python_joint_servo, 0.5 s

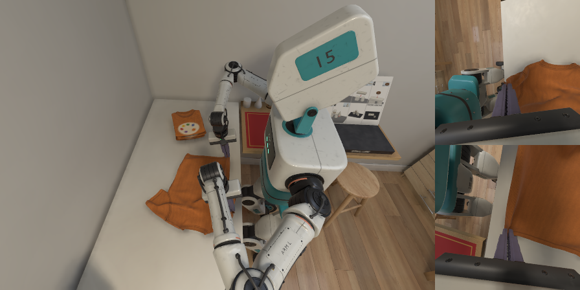R joints 99 40 -105 124 -77 81 -14, 298 -139 833, -21 -2 -98, 97 9 -21, 3. L joints 110 53 -100 128 120 -91 -8, 270 188 923, -29 -2 -96, 95 14 -29, 2. Torso joints 288. Base. Camera 309 506 1675, 4 -64 -77, -100 -8 1
right.servo_j([1.728, 0.695, -1.836, 2.166, -1.351, 1.413, -0.241])
right.gripper.move(0.003)
left.servo_j([1.922, 0.922, -1.745, 2.233, 2.090, -1.590, -0.146])
left.gripper.move(0.002)
torso.move(0.288)
base.move(0.000, 0.000, 0.000)

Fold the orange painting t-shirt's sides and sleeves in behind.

right.servo_j([1.715, 0.767, -1.857, 2.184, -1.382, 1.416, -0.292])
right.gripper.move(0.000)
left.servo_j([1.892, 0.849, -1.746, 2.222, 2.071, -1.545, -0.097])
left.gripper.move(0.000)
